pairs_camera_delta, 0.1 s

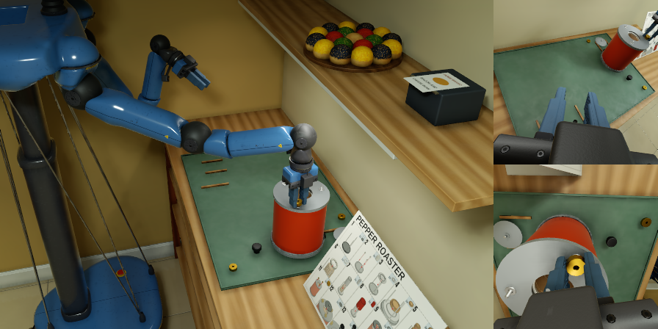R 155 110 1514, -1 84 55, -89 25 -39, 24. L -161 -301 1878, 74 67 -2, -37 39 -84, 28. Base. Camera 1156, 1 -84 -55

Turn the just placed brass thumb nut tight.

R: position x=+0 y=+0 z=-2 rotation rx=-0.3 ry=+23.4 rz=+15.4 grip=-10 | L: position x=+0 y=+0 z=-1 | base forward=+0 left=+0 turn_left=+0.0
